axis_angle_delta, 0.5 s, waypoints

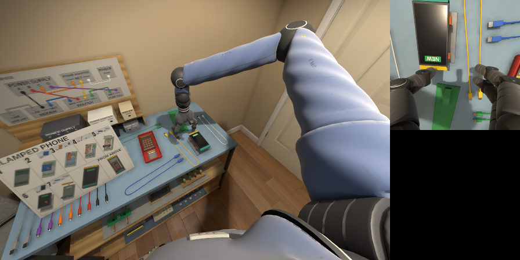R 708 -112 89, 1 -1 -100, -27 96 -1, 85, tips 0 -54 177, 15 53 178, -15 53 178. Base. Head -15 45. Camera 135 -25 694, 68 -17 -71, -25 -97 0

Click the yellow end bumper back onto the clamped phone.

position: -0.7 -0.2 1.4; rotation: 0.84 0.53 0.13 0.1; gripper: 8.6; thumb: 0.0 -0.1 0.0; index: 0.0 0.0 0.0; middle: 0.0 0.0 0.0
base: 0.0 0.0 0.0
